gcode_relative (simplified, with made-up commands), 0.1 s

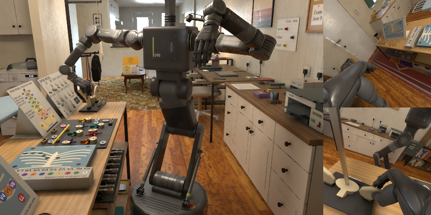R 39 -594 894, -32 -11 -94, -34 94 1, 4, tips 15 34 125, 25 52 125, 6 54 125, -10 43 56, -22 42 51. L 424 354 1183, 0 1 -100, -100 0 0, 96, tips 15 12 123, 21 -106 124, 4 -106 125, -13 -107 122, -28 -104 102. Base. Camera 1427 679 1297, -86 -43 -27, -44 90 -2

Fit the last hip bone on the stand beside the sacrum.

T1 G91 G1 X0.0 Y0.0 Z0.0 A0.0 B0.0 C0.0 S0.0
T1 M100 (thumb) -1.9 -11.1 5.2
T1 M100 (index) 3.1 8.7 5.5
T1 M100 (middle) 0.2 3.1 2.0
